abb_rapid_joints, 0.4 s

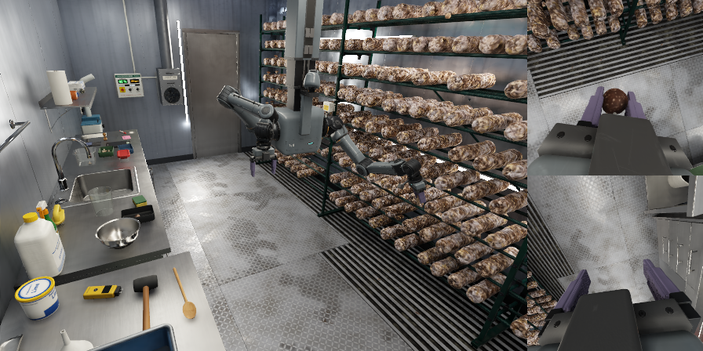R joints -19 135 25 108 -73 39 132, 435 -384 1268, 0 0 -100, 0 -100 0, 94. L joints 37 24 -5 81 -4 -106 65, 619 474 1073, 15 42 -90, 94 -33 0, 39. Torso joints 512. Base. Camera 1631 -823 1823, -86 32 -41, 34 94 2
T_ROB_R: MoveAbsJ [-19.4,135.3,25.4,108.3,-73.1,39.2,132.5], vmax, fine, tool0;
T_ROB_R: g_MoveTo 94.0;
T_ROB_L: MoveAbsJ [37.0,24.0,-4.8,80.8,-3.7,-106.1,65.4], vmax, fine, tool0;
T_ROB_L: g_MoveTo 38.8;
Set_torso [512.4];
Set_base [0.0,0.0,0.0];

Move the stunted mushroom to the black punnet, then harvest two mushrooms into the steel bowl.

T_ROB_R: MoveAbsJ [-19.3,135.3,25.4,108.3,-73.1,39.2,132.4], vmax, fine, tool0;
T_ROB_L: MoveAbsJ [36.8,24.0,-4.7,81.0,-3.7,-106.1,65.4], vmax, fine, tool0;
T_ROB_L: g_MoveTo 37.1;
Set_base [1.6,-106.9,-10.5];
